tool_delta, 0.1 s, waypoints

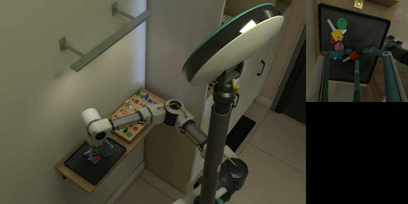R -214 1496 980, 4 100 0, 59 -2 -80, 38, tips 0 -26 199, 22 13 200, -22 13 199. Base. Camera 1514, 2 74 67, 100 -3 0

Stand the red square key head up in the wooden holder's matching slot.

R499499503500500499494t500503500i496498500m503498500 B500500500
